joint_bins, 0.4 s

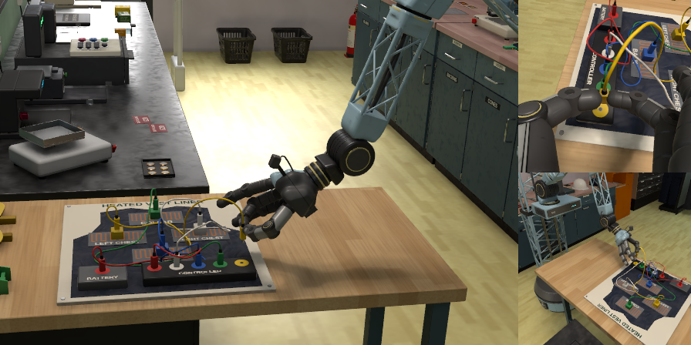R joints -6 46 -3 114 -2 -35 92, 871 43 968, 81 4 -58, 7 -100 3, 5, tips 0 -16 157, 30 95 176, 0 13 160, -30 94 176. Torso joints 591. Base. Camera 1180 1562 1701, -20 -91 -36, -98 20 4

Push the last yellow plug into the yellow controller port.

128 130 129 127 131 125 126 0 128 122 131 128 126 129 128 137 135 128 127 129 128 128 128 128
